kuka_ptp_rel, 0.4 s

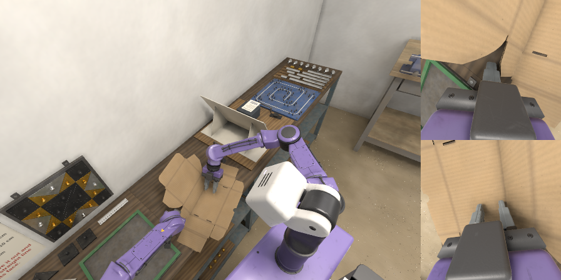R joints 98 39 67 89 -39 -74 -53, 512 -110 19, -15 38 -91, 93 38 0, 35. L joints 109 44 55 120 -104 -58 41, 509 118 27, 48 -17 -86, -80 -48 -35, 0. Torso joints 674. Base. Camera 27 213 976, 56 -41 -72, -66 -74 -9

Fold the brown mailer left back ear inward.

R: PTP_REL {A1 -0.04, A2 -0.01, A3 0.03, A4 -0.14, A5 0.11, A6 -0.09, A7 -0.09}
R: GRIP(35.1)
L: PTP_REL {A1 4.16, A2 -6.49, A3 1.81, A4 3.55, A5 9.46, A6 -8.57, A7 6.20}
